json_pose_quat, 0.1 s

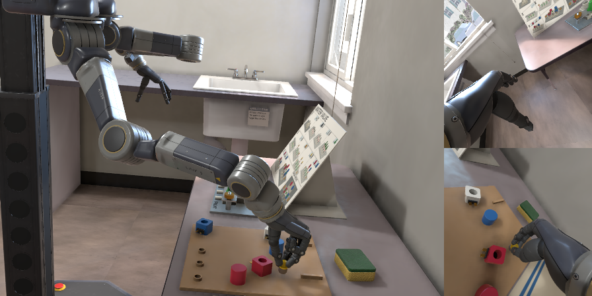R 570 -515 51, 0 0 -100, 95 31 0, 2, tips 16 38 125, 23 55 125, 6 56 126, -10 40 58, -21 40 53. L 245 437 206, 0 0 -100, -100 0 0, 96, tips 15 12 123, 21 -106 124, 4 -106 125, -13 -107 122, -28 -104 102. Base. Camera 305 -1387 556, 12 95 -28, 99 -10 8
{"right": {"position": [0.570, -0.515, 0.051], "rotation": [0.000, 0.588, 0.809, 0.000], "gripper": 0.002, "thumb": [0.016, 0.038, 0.125], "index": [0.023, 0.055, 0.125], "middle": [0.006, 0.056, 0.126], "ring": [-0.010, 0.040, 0.058], "little": [-0.021, 0.040, 0.053]}, "left": {"position": [0.245, 0.437, 0.206], "rotation": [0.000, 0.707, -0.707, -0.001], "gripper": 0.096, "thumb": [0.015, 0.012, 0.123], "index": [0.021, -0.106, 0.124], "middle": [0.004, -0.106, 0.125], "ring": [-0.013, -0.107, 0.122], "little": [-0.028, -0.104, 0.102]}, "base": [0.000, 0.000, 0.000]}

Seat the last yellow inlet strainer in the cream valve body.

{"right": {"position": [0.571, -0.488, 0.079], "rotation": [0.000, 0.588, 0.809, 0.001], "gripper": 0.000, "thumb": [0.016, 0.051, 0.120], "index": [0.022, 0.050, 0.123], "middle": [0.006, 0.048, 0.122]}, "left": {"position": [0.244, 0.437, 0.206]}}
